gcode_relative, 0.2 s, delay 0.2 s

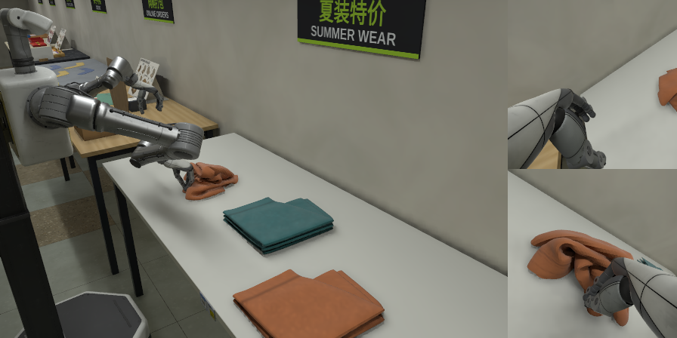R 520 -106 818, 3 -2 -100, 88 -47 3, 0, tips 18 48 134, 25 55 136, 6 51 135, -11 51 131. L 558 249 1065, 0 0 -100, -100 0 0, 65, tips 12 -10 134, 25 -91 135, 6 -92 135, -11 -92 131. Base. Camera -158 -1598 1587, 52 75 -40, 81 -58 -4

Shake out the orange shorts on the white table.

T1 G91 G1 X-1.9 Y-1.9 Z12.5 A-0.1 B0.0 C1.4 S0.0
T2 G91 G1 X0.0 Y0.0 Z0.0 A0.0 B0.0 C0.0 S64.4
